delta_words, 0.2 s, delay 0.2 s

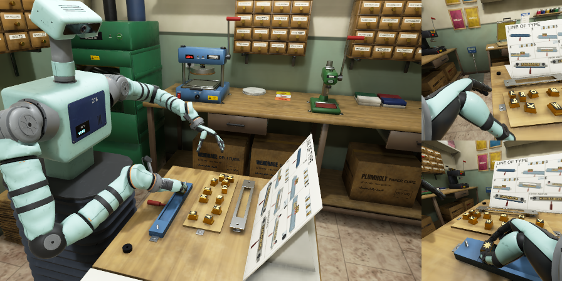R -104 595 911, 22 68 70, 96 -2 -29, 9, tips 13 24 104, 14 55 105, 6 37 53. L 5 525 1098, 3 79 -61, -100 0 -6, 81, tips 13 10 103, 18 -89 104, 3 -90 105. Base. Camera 631, 1 40 92, 100 -1 0

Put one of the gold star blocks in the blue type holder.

R right 1 down 4 away 2 close 9t502516495i502484495m500500500 L right 0 tipaway 0t500500500i500500500m500500500 B500500500
